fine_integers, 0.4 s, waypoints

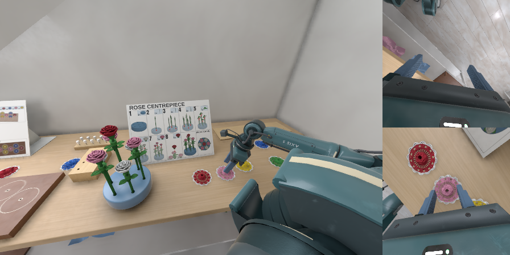R 289 -457 50, 28 18 -94, 54 -84 -1, 50. L 338 331 189, 0 0 -100, 0 100 0, 110. Base. Head -43 30. Camera 96 -61 477, 64 -59 -50, -68 -73 0
28894,-45661,4951,-28812,-8369,-4965,4973,33794,33131,18870,-14,31413,-12,11000,0,0,0,-7464,5194

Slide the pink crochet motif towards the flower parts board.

28913,-45601,1989,-28808,-8370,-4968,4973,33797,33129,18870,-14,31414,-10,11000,17,12,3,-7449,5196
